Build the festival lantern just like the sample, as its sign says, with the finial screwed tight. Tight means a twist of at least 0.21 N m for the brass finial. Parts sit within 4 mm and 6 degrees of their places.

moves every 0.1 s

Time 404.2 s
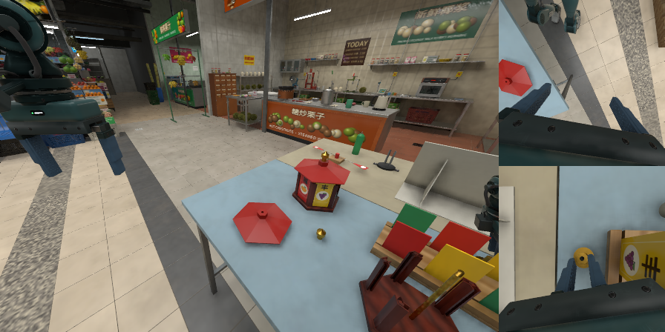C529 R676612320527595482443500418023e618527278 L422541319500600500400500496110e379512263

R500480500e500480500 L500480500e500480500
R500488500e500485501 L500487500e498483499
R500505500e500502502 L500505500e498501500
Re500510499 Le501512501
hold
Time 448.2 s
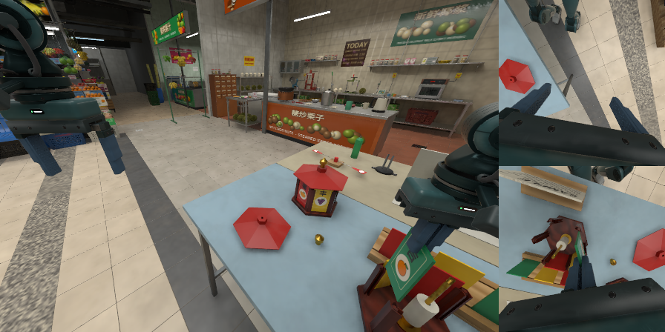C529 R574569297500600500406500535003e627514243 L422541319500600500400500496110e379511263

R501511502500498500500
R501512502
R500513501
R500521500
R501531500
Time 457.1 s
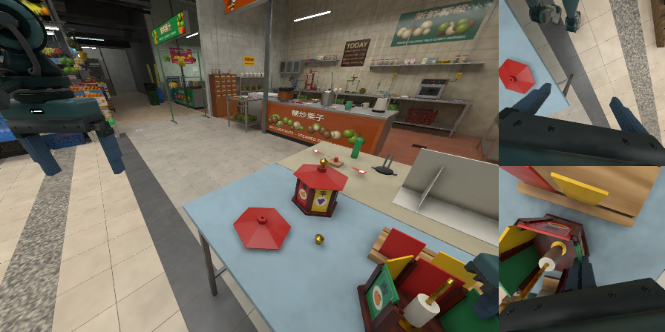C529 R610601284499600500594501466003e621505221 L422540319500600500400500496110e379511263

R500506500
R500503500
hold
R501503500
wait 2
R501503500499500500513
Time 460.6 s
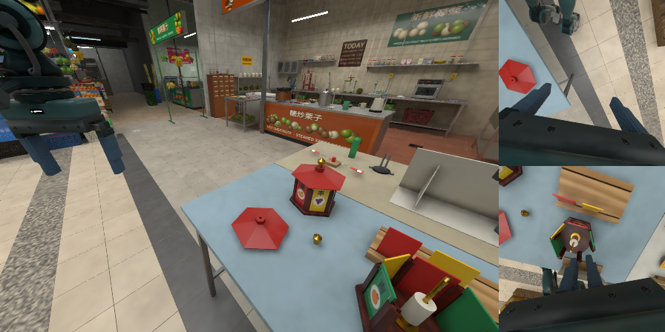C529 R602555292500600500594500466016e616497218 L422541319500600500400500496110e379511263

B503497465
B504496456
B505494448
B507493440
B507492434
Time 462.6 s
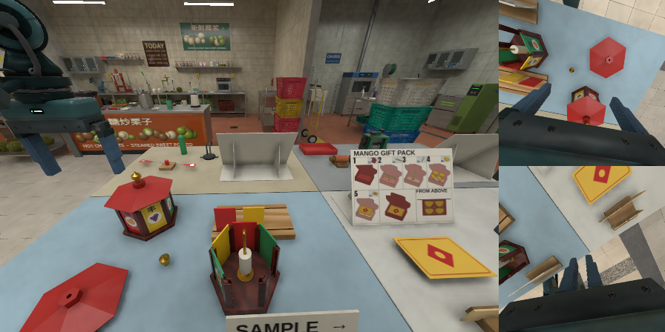C529 R602555292500600500594500466016e616498218 L422540319500600500400500496110e379511263

hold
hold
hold
hold
hold
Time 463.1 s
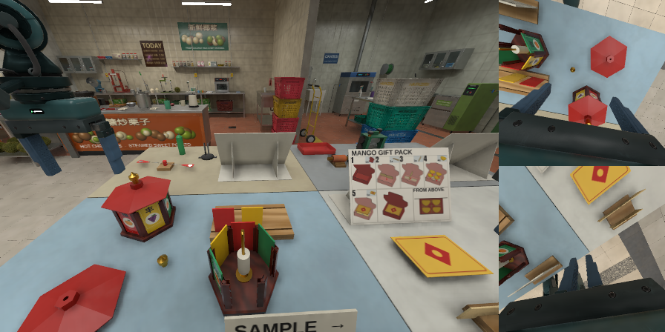C529 R602555292500600500594500466016e616497218 L422541319500600500400500496110e379511263

hold
L511507505500494500494
L523514510500487500483
L535521516500481500500
L542525519500476500486
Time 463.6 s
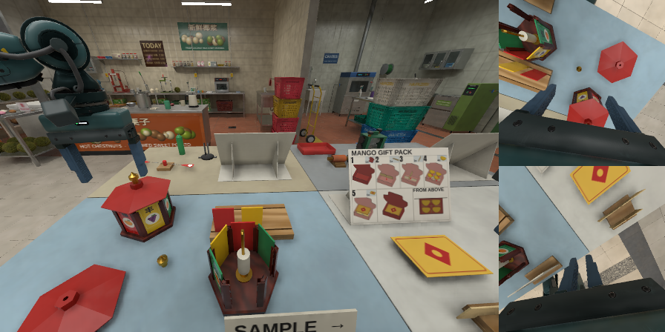C529 R602555292500600500594500466016e616497218 L434547324500600500404500474089e383510268

L546528520500474500500e527491528
L546528521500474500487e530491528
L546528521501474500500
L547528521501473500487
L547528521501473500500
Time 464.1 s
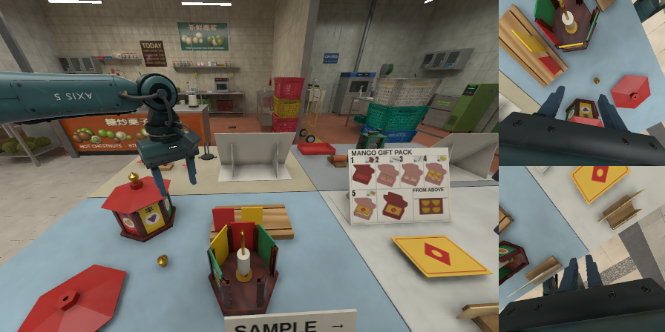C529 R602556292500600500594500466016e616497218 L459563335500600500428499430060e400507284

L547528521501473500486
L547528522501473500500e544504525
L547528522501474499487e547506523
L547528521501474499500
L547529521501473500488
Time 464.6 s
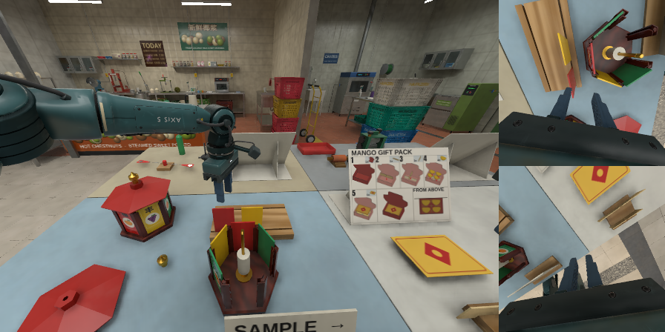C529 R602555292500600500594500466016e616497218 L482577345500600500466500406039e425511298

L545529521500474500500
L542528519500476500494
L531525515501482500500
L520520510501489500500
L509511505501495499500
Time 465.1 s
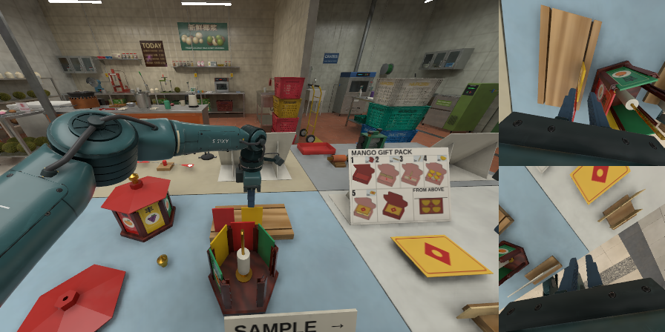C529 R602555292500600500594500466016e616497218 L502591354500600499504499400024e447522304

hold
hold
hold
hold
L500511501500500500494
L500523502500501501491
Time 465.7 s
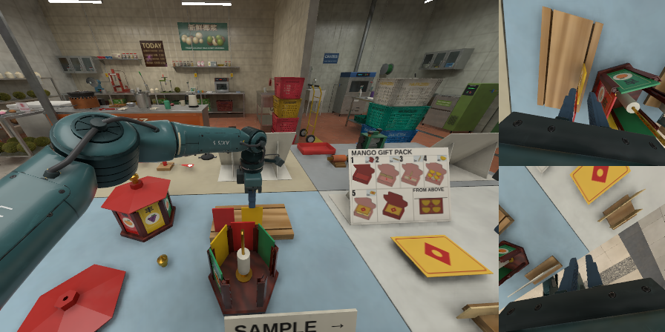C529 R602555292500600500594500466016e616497218 L502592354500600500504500400023e448524305

L501526501
L501521500
L499512500
hold
L500500500
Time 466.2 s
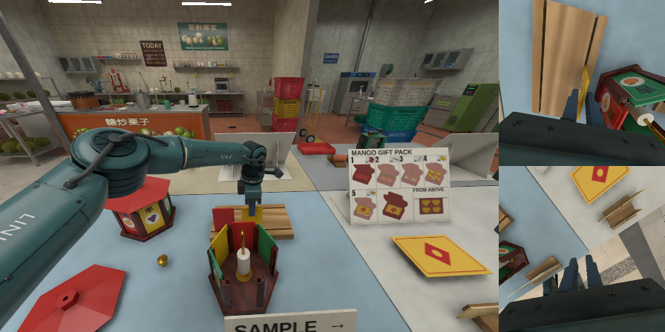C529 R602555292500600500594500466016e616497218 L502602355499600500503500400015e449528306

L500500500500500499485
L500500500
hold
hold
hold
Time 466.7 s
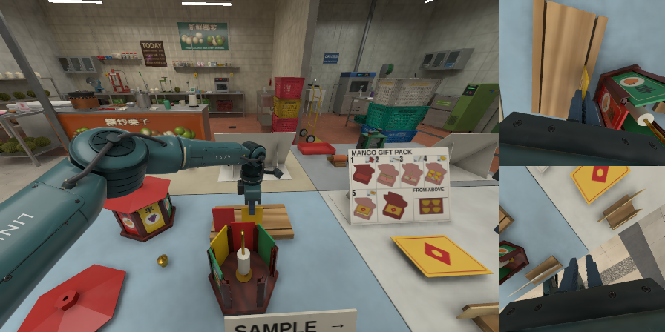C529 R602555292500600500594500466016e616497218 L502602355500600500503500400003e448528306

hold
L500485500
L500467500
L500451500e501473493
L500442499
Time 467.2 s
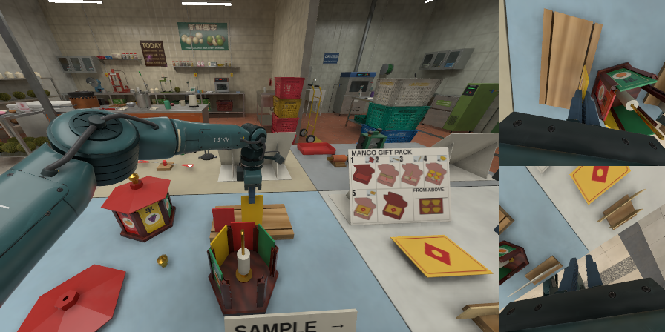C529 R602555292500600500594500466016e616498218 L502586355500600500503500400003e448522304

L501440497500504501500
L502446492500510500500
L504459482500523500500
L506472473500537500500
L508483465499547500500
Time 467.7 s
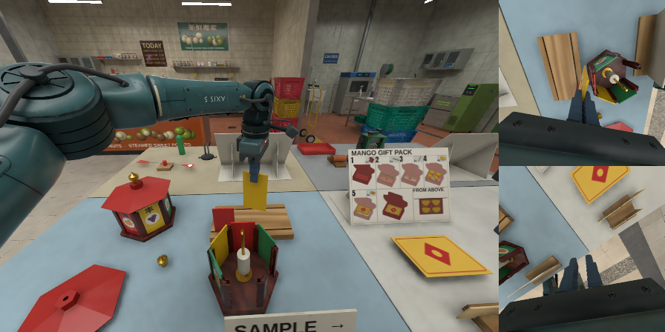C529 R602556292500600500594500466016e616498218 L504564345500600501461501408003e445509299

L509490460499553500500e485489494
L509495458500556500500e486492496
L510498458499557500500e488497498
L509499459499556500500
L509501459499555500500
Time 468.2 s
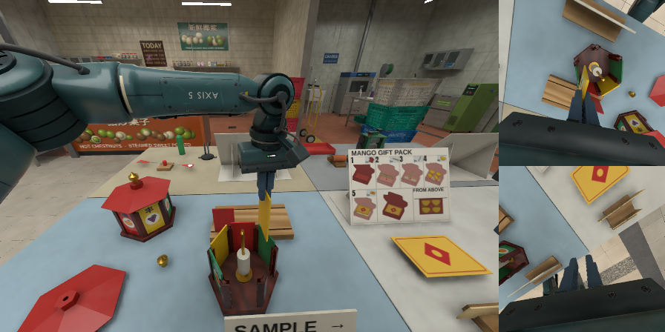C529 R602556292500600500594500466016e616498218 L509561322500600501401500488003e438506298

L509504462499550500500
L507507468499543500500
L505514478500530500500e500506503
L503520488500517500500
L501514495499508500500
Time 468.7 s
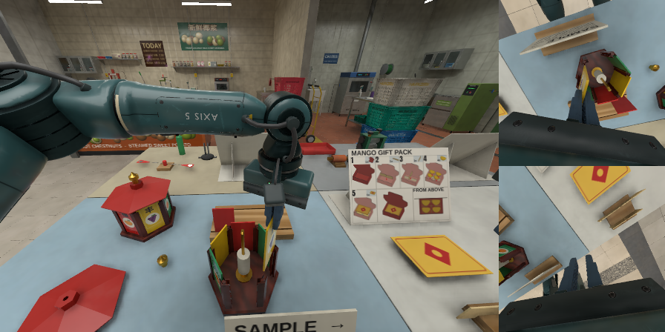C529 R602555292500600500594500466016e616498218 L512568309500600500411500546003e437510299

L500505499
L500500500
hold
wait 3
L501505500501500500500
L502511500
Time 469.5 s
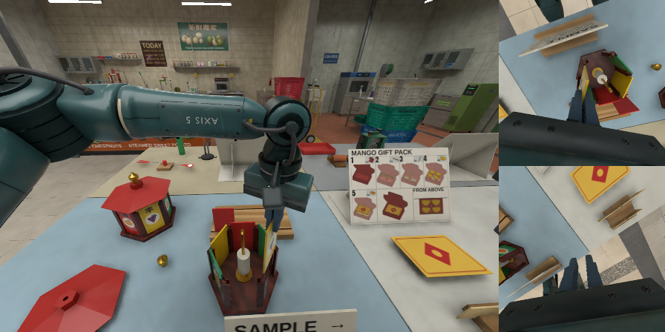C529 R602555292500600500594500466016e616498218 L512569309500600500412500547003e437511300

L501513500
L500513500
L500521500
L500531500
L500540500
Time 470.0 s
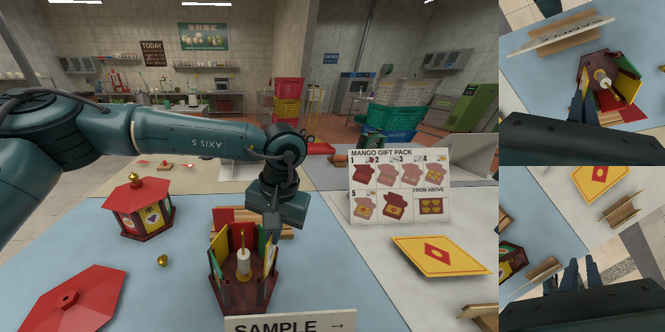C529 R602555292500600500594500466016e616497218 L513580309500600500412500547003e438516302

L500543500e503517506
L500539500e504514505
L500531500
L500522500
L500514500
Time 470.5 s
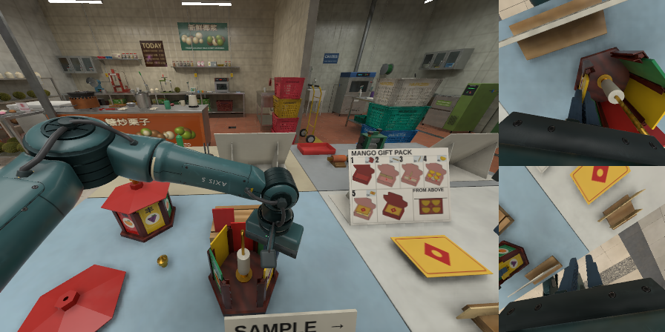C529 R602556292500600500594500466016e616498218 L513599309500600500412500547003e440524305

L500506500
hold
hold
L500501500500500500513
hold
hold
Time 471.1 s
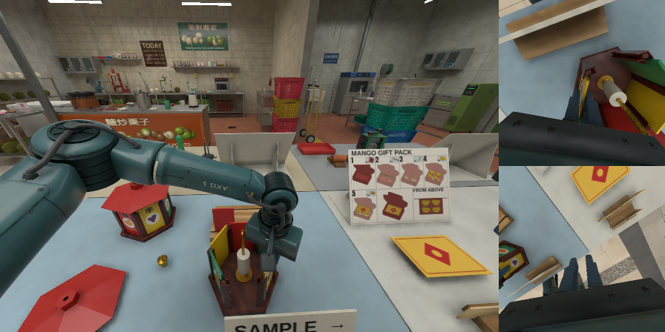C529 R602556292500600500594500466016e616498218 L513601309500600500412500547010e440525305

hold
hold
hold
L500484500500498500500
L499468501500495500500
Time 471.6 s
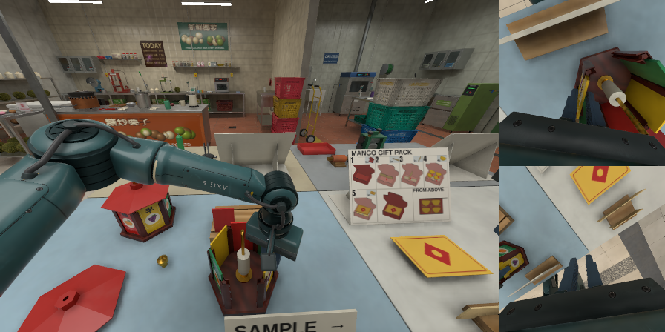C529 R602556292500600500594500466016e616498218 L513599309500600500411500546016e440524305

L496463505501485500500
L493465509500472500500
L490469512500459500500e492478491
L488472515500449500503e491476489
L487478516500444500500e493480490
